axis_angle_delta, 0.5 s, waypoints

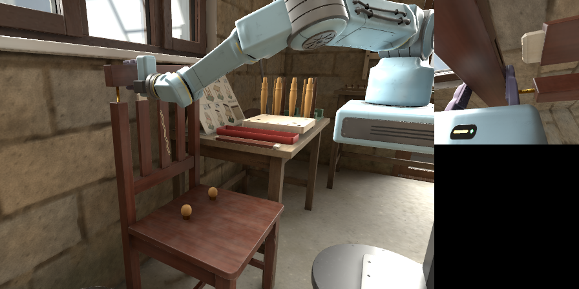R 715 342 864, 100 -1 0, 0 -4 -100, 55. Camera 115 872 892, 49 -83 -25, -86 -51 1

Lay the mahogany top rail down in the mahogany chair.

position: -0.1 0.0 1.7; rotation: 0.47 -0.88 0.03 0.4; gripper: 4.5
